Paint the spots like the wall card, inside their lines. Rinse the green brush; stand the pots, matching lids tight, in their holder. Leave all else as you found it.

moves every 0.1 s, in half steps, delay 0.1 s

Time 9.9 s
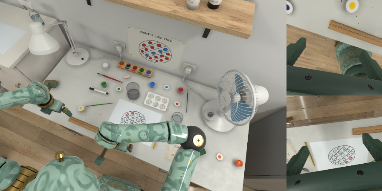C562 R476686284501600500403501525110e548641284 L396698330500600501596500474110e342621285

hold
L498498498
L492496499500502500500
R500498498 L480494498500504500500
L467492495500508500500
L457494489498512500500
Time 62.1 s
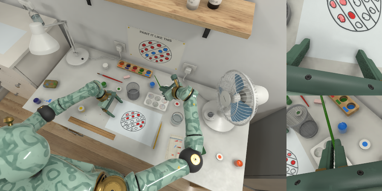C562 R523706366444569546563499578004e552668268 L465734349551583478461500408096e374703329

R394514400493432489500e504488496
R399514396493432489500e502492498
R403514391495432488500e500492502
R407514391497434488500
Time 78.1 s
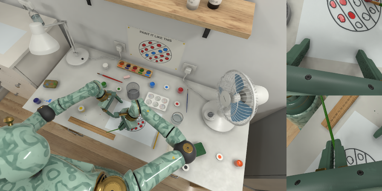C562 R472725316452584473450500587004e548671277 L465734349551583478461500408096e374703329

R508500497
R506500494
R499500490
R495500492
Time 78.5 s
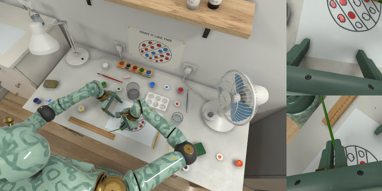C562 R473725315453584473450500587004e548671276 L465734349551583478461500408096e374703329

R494494496
R488490497
R465494495
R449502492
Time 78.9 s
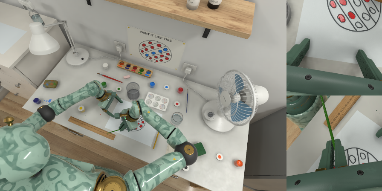C562 R472724314453584473451500587004e548671276 L465734349551583478461500408096e374703329

R463506493
R486508497
hold
R502502498
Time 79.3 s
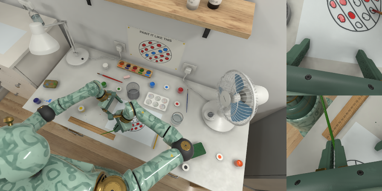C562 R464725312453584473450500587004e546673280 L465734349551583478461500408096e374703329

R498500498
R496500498
R498500502
R502500506
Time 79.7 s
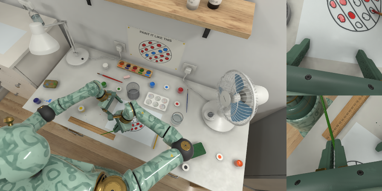C562 R464725312453584473450500587004e546673280 L465734349551583478461500408096e374703329

R508498505
R510498503
R506500498
R498500494
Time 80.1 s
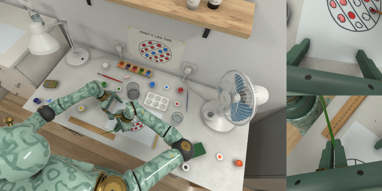C562 R465725313452584473451500587004e546672279 L465734349551583478461500408096e374703329

R491500493e500494502
R491500493
R492500497
R492500503
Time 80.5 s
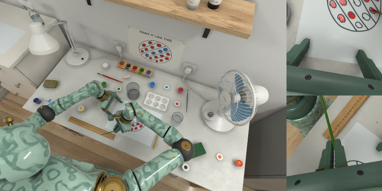C562 R464725311453584473450500587004e546672280 L465734349551583478461500408096e374703329

R496500506
R503500510
R509500509
R511500507
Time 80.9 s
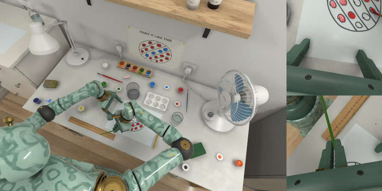C562 R464725312453584473450500587004e546672281 L465734349551583478461500408096e374703329

R510500501
R508500497
R502500496
R495498492
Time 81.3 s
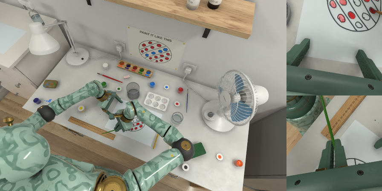C562 R466725313453584473451500587004e546672280 L465734349551583478461500408096e374703329

R491494493
R490490499
R483492519
R473498540
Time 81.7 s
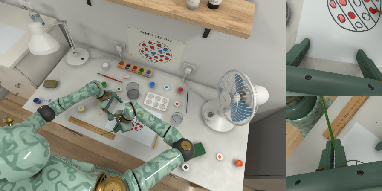C562 R464724312453584473450500587004e546671280 L465734349551583478461500408096e374703329

R468500549
R470498547
R482498528
R495500510
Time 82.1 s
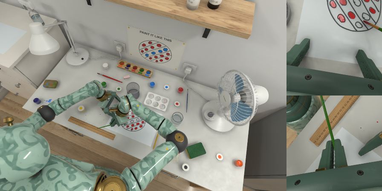C562 R457723322453584472450501587004e539672290 L465734349551583478461500408096e374703329

R500500502
hold
hold
hold
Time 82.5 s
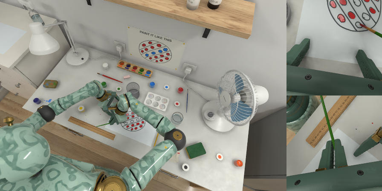C562 R457723322453584473450500587004e539672290 L465734349551583478461500408096e374703329

hold
hold
hold
hold
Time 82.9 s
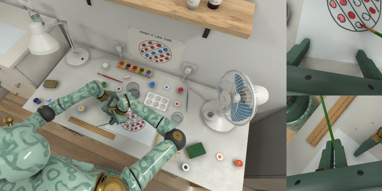C562 R457723322453584473450500587004e539672290 L465734349551583478461500408096e374703329

hold
hold
hold
hold
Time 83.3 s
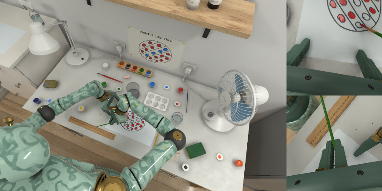C562 R457723322453584473450500587004e539672290 L465734349551583478461500408096e374703329

hold
hold
hold
hold
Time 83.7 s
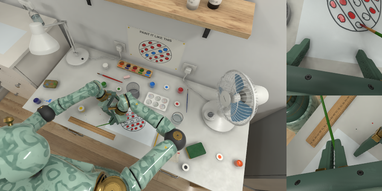C562 R457723322453584473450500587004e539672290 L465734349551583478461500408096e374703329

hold
hold
hold
hold
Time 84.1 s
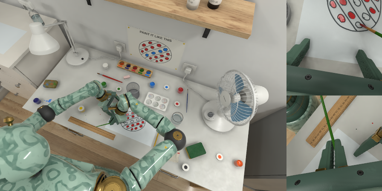C562 R457723322453584473450500587004e539672290 L465734349551583478461500408096e374703329

hold
hold
hold
hold
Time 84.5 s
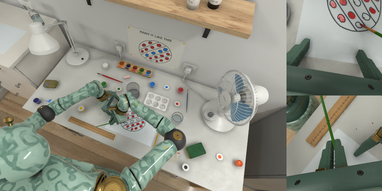C562 R457723322453584473450500587004e539672290 L465734349551583478461500408096e374703329

hold
hold
hold
R500502500
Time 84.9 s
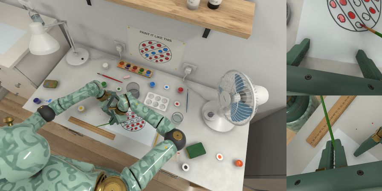C562 R457723322453584473450500587004e539672290 L465734349551583478461500408096e374703329

R502506500
R502510502
R502508500
R500502498
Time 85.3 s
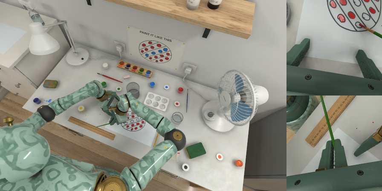C562 R457725323453584473450500587004e539673290 L465734349551583478461500408096e374703329

R498500498
R496500500
R498500504
R504500506
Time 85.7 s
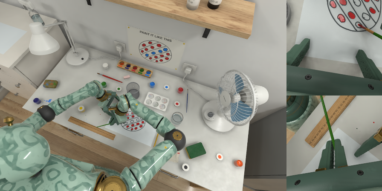C562 R457725322453584473450500587004e539673290 L465734349551583478461500408096e374703329

R508498503
R508500497
R502500494
R496500494
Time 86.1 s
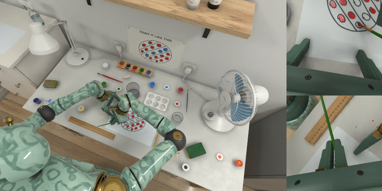C562 R458725323453584473451500587004e539673289 L465734349551583478461500408096e374703329

R494500494
R492500495
R494500498
R494500504
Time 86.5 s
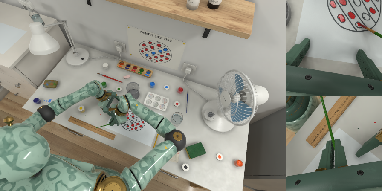C562 R457725321453584473450500587004e539673290 L465734349551583478461500408096e374703329

R498500506
R503500508
R505500508
R507500507
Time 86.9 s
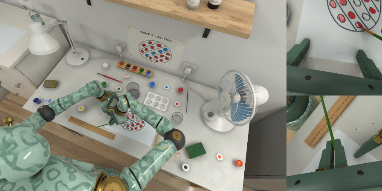C562 R457725323453584473450500587004e538673290 L465734349551583478461500408096e374703329

R508498503
R508498501
R506500498
R504500494
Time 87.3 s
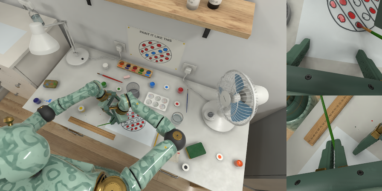C562 R458725323453584473450500587004e539673290 L465734349551583478461500408096e374703329

R497500492
R494500494
R494496496
R496484496500502502500
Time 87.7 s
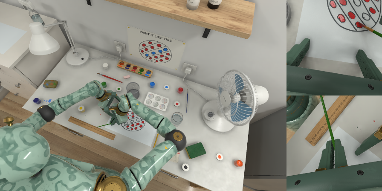C562 R458725322453584473450500587004e539673289 L465734349551583478461500408096e374703329

R512446499498512504500
R534412503497526508500
R567418507495546514500
R595442507493564519500
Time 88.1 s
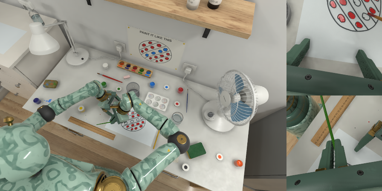C562 R462712322446581479463499593004e547668280 L465734349551583478461500408096e374703329

R613456505496572522500
R619458505500572522500
R623458502502570522500 L498508500
R624460498504568522500
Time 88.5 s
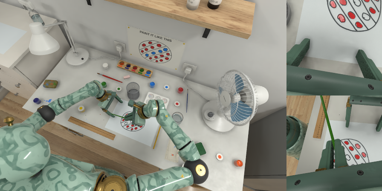C562 R483703324431572507509499600004e556666256 L465734349551583478461500408096e374703329

R626462494508566519500
R626462490509566517500 L498510500
R627464484511566515500e476464377
R629466478513564513500e467472388
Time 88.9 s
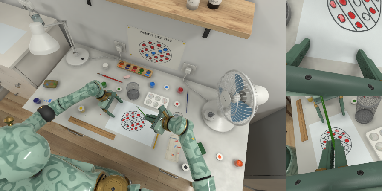C562 R514694322436559549561501579004e555656220 L465734349551583478461500408096e374703329

R630464474517566513500
R620468470515562511500
R575480480511538507500
R526494494
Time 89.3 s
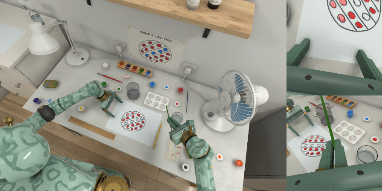C562 R540686317461547579590501544004e548652202 L465734349551583478461500408096e374703329

hold
hold
hold
hold
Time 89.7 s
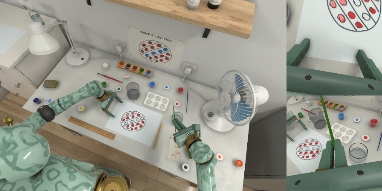C562 R542686317463546580591501542004e547652201 L465734349551583478461500408096e374703329

hold
R498502500
hold
R498500502
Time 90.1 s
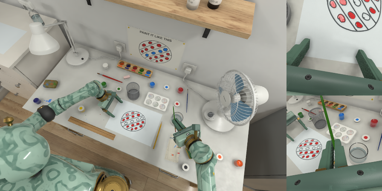C562 R541686317462547580591501542004e547652202 L465734349551583478461500408096e374703329

hold
hold
hold
hold
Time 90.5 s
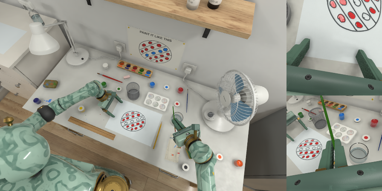C562 R541686317462547580591501542004e548652202 L465734349551583478461500408096e374703329

R500500500
hold
hold
hold
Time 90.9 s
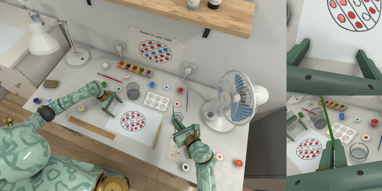C562 R541686317462547580591501542004e548652202 L465734349551583478461500408096e374703329

hold
hold
hold
hold
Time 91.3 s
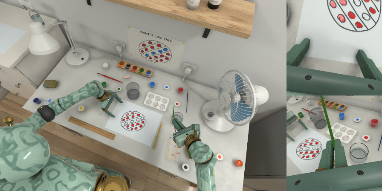C562 R541686317462547580591501542004e548652202 L465734349551583478461500408096e374703329

hold
hold
hold
hold
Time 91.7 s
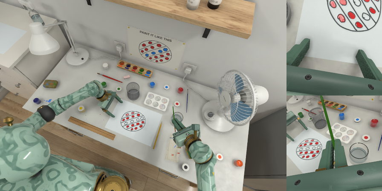C562 R541686317462547580591501542004e548652202 L465734349551583478461500408096e374703329

hold
hold
hold
hold
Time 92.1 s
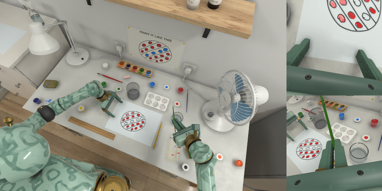C562 R541686317462547580591501542004e548652202 L465734349551583478461500408096e374703329

hold
hold
hold
hold
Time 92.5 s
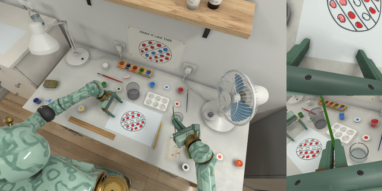C562 R541686317462547580591501542004e548652202 L465734349551583478461500408096e374703329

hold
hold
hold
hold
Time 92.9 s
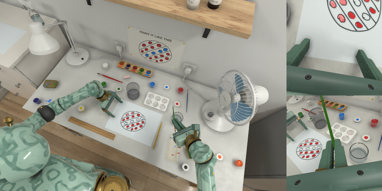C562 R541686317462547580591501542004e548652202 L465734349551583478461500408096e374703329

hold
hold
hold
hold
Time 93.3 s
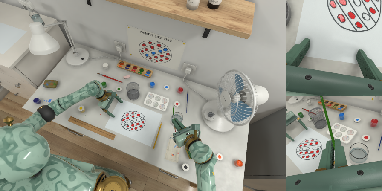C562 R541686317462547580591501542004e548652202 L465734349551583478461500408096e374703329

hold
hold
hold
hold
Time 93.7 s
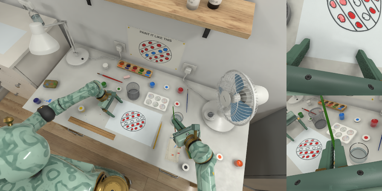C562 R541686317462547580591501542004e548652202 L465734349551583478461500408096e374703329

hold
hold
hold
hold
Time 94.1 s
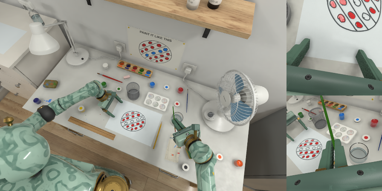C562 R541686317462547580591501542004e548652202 L465734349551583478461500408096e374703329

hold
hold
hold
hold
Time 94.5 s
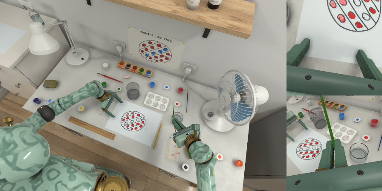C562 R541686317462547580591501542004e548652202 L465734349551583478461500408096e374703329

hold
hold
hold
hold
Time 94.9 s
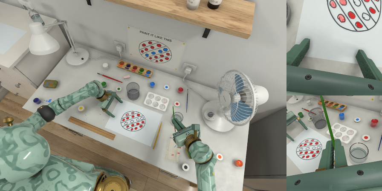C562 R541686317462547580591501542004e548652202 L465734349551583478461500408096e374703329

hold
hold
hold
hold
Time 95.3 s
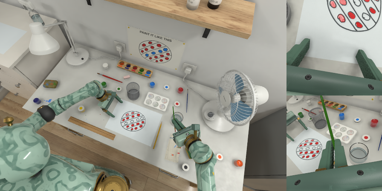C562 R541686317462547580591501542004e548652202 L465734349551583478461500408096e374703329

hold
hold
hold
hold
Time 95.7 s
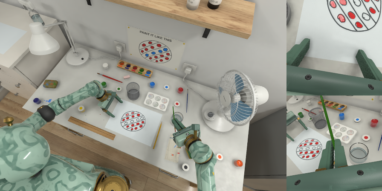C562 R541686317462547580591501542004e548652202 L465734349551583478461500408096e374703329

hold
hold
hold
hold
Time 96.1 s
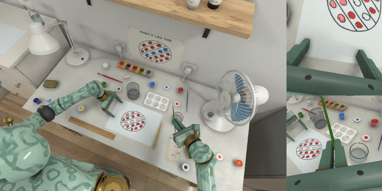C562 R541686317462547580591501542004e548652202 L465734349551583478461500408096e374703329

hold
hold
hold
hold
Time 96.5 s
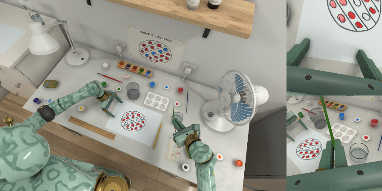C562 R541686317462547580591501542004e548652202 L465734349551583478461500408096e374703329

hold
hold
hold
hold
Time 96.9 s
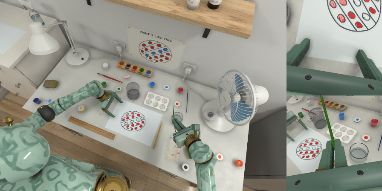C562 R541686317462547580591501542004e548652202 L465734349551583478461500408096e374703329

hold
hold
hold
hold
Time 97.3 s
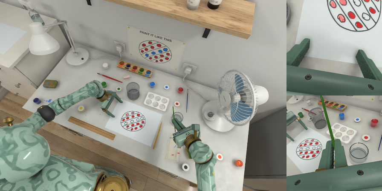C562 R541686317462547580591501542004e548652202 L465734349551583478461500408096e374703329

hold
hold
hold
hold
